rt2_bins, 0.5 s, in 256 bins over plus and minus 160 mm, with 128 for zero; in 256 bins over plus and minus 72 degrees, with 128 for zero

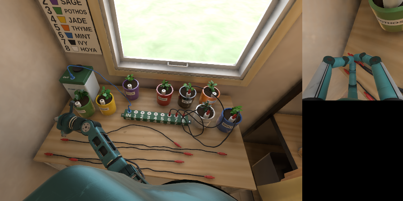R 63 627 95, -25 65 -72, 26 -67 -70, 2, tips 0 -5 145, 10 5 150, -11 6 150. Base. Head 41 52. Camera 86 50 764, 47 41 -78, 66 -75 0

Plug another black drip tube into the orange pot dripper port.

0 120 145 86 128 128 128 216 128 128 128 128 128 128 128 128 128 128 128 128 128 128
